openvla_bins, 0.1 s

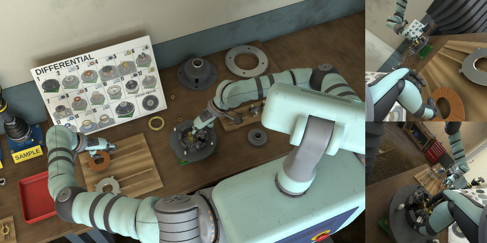R 66 42 1252, 0 52 86, -93 31 -18, 24, tips 12 14 104, 12 64 105, 6 38 52. L -276 117 1270, 10 50 86, -93 36 -10, 18, tips 14 -18 91, 14 -61 92, 5 -36 62. Base. Camera 1180, -1 -52 -85

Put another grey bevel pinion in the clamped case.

128 128 128 128 128 128 74 128 125 128 128 131 128 128 128 128 128 128 128 128 128 128 58 128 128 128 128 128 128 128 128 128 128 128 128
